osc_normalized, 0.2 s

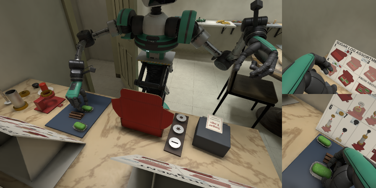R 611 -227 32, -2 21 -98, 100 8 0, 17, tips 15 25 124, 15 69 126, 6 44 74, -10 40 66, -21 39 60. L 516 429 312, 61 -50 -61, -64 -77 -1, 34, tips 15 -22 124, 24 -71 126, 6 -71 125, -10 -40 66, -21 -39 60. Base. Camera 994 242 512, -75 -27 -61, -34 94 0

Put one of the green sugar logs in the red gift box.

[0.000, 0.000, 0.000, 0.000, 0.000, 0.000, 0.77, 0.000, 0.029, -0.001, 0.000, -0.032, -0.001, 0.000, 0.000, 0.000, 0.000, 0.000, 0.000, 0.000, 0.000, 0.000, 0.000, 0.000, 0.000, 0.000, 0.000, 0.000, 0.28, 0.000, 0.000, 0.000, 0.000, 0.000, 0.000, 0.000, 0.000, 0.000, 0.000, 0.000, 0.000, 0.000, 0.000, 0.000, 0.000, 0.000, 0.000]
